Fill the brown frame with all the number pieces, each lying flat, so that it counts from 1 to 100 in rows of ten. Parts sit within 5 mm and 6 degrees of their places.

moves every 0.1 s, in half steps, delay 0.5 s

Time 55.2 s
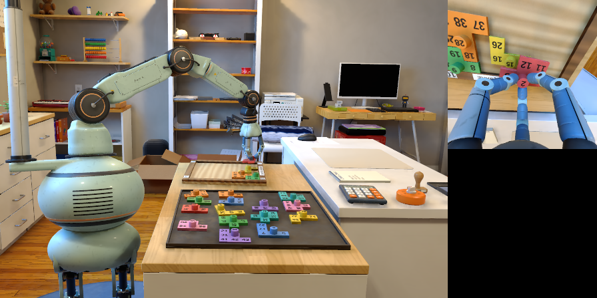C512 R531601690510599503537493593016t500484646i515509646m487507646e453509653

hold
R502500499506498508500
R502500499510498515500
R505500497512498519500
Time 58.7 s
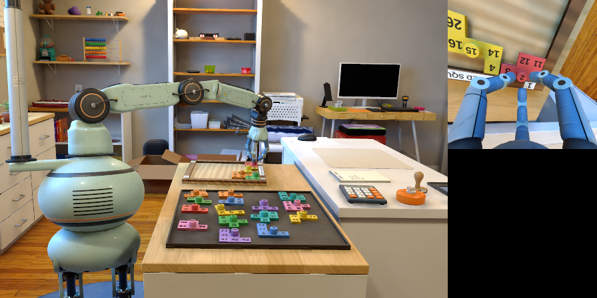C512 R534604697495599514529488595030t500477646i521512646m480511646e461529649

R496500397496500500500
R495500395496500500500
R495500395496500500500
R495498395
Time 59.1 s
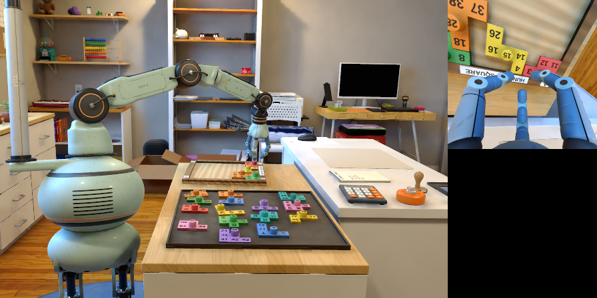C512 R534600681496599513529489595033t500475646i522512647m479512646e459511644

R496498397497500499500
R496500397496500500500
R498500396496500500500
R498500396496500500500
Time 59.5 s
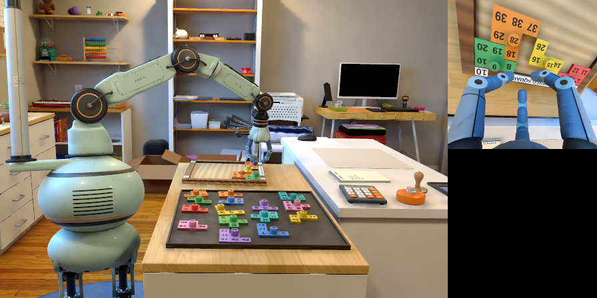C512 R533601661497599511529491595034t500475646i522512647m478513647e458502637

R496500397
R496500397497500499500
R496500397496500497500
R498500396
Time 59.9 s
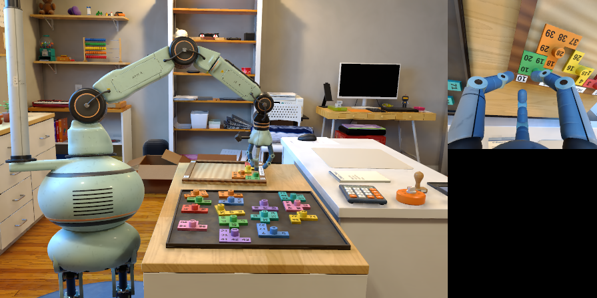C512 R532600635497600508529493595034t500475646i522512647m478513647e459494625

R498500396496500500500
R495500395
R495500395496500500500
R496500397
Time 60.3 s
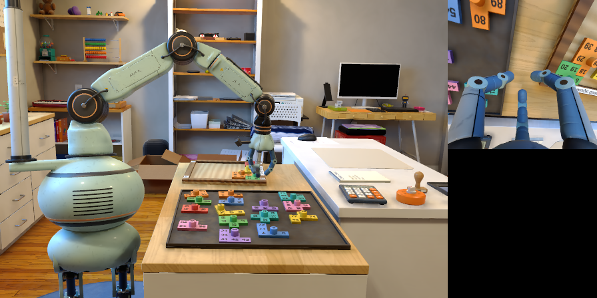C512 R531600612498600507529494596034t500475646i522512647m478513647e459491614

R498500396497500499500
R498500396496500497500
R498502396
R497504399496500500500
